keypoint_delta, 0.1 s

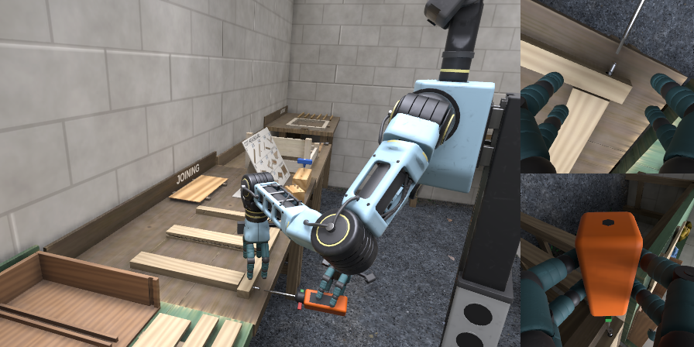R 197 585 743, -48 55 -68, -16 -82 -55, 34, tips 18 -24 129, 19 26 131, -19 26 130, -19 -24 130. L 8 510 795, 0 100 0, 15 0 -99, 80, tips 18 48 131, 19 -49 131, -19 -49 131, -19 48 131. Base. Camera 1376, 1 31 95, 100 -4 0

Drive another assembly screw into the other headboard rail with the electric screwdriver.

R500499500498489492503513508t500539477i500445455m500445456r500553457 L472496509532500507465499495t500500500i500499500m500500500r500501500 B500500500
